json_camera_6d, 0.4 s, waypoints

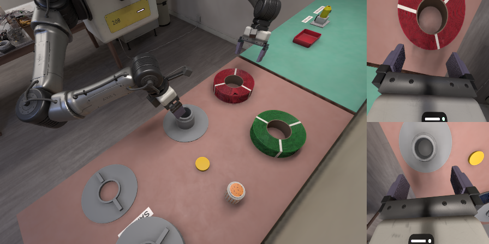R -43 -62 610, 31 41 86, 61 61 -51, 94. L 290 -299 771, -18 79 59, -75 -50 44, 94. Base. Camera 632, -8 -56 -82
{"right": {"position": [-0.043, -0.062, 0.610], "rotation": [0.735, -0.675, 0.061, 0.605, 0.613, -0.508], "gripper": 0.094}, "left": {"position": [0.290, -0.299, 0.771], "rotation": [-0.639, 0.363, -0.678, -0.747, -0.502, 0.436], "gripper": 0.094}, "base": [0.000, 0.000, 0.000]}

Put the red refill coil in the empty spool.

{"right": {"position": [0.055, -0.097, 0.671], "rotation": [0.634, -0.773, 0.009, 0.686, 0.557, -0.468], "gripper": 0.094}, "left": {"position": [0.301, -0.291, 0.831], "rotation": [-0.554, 0.331, -0.764, -0.805, -0.448, 0.389], "gripper": 0.094}, "base": [0.000, 0.000, 0.000]}
